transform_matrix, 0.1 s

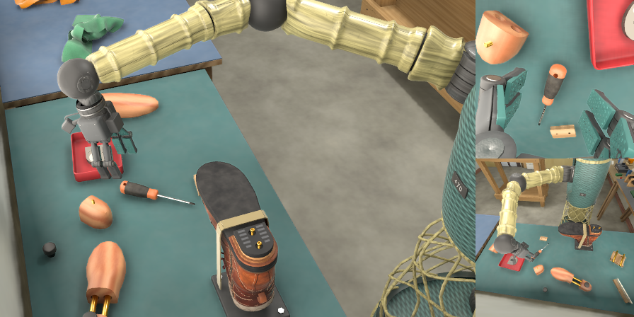R 913 -281 102, -23 12 -97, -45 -89 -1, 79. Camera 854 807 1078, -15 -72 -68, -98 21 0
matrix: 0.861 -0.454 -0.228 0.913 -0.437 -0.891 0.123 -0.281 -0.259 -0.006 -0.966 0.102; gripper: 0.079

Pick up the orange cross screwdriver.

matrix: 0.861 -0.454 -0.229 0.913 -0.437 -0.891 0.124 -0.280 -0.260 -0.007 -0.966 0.103
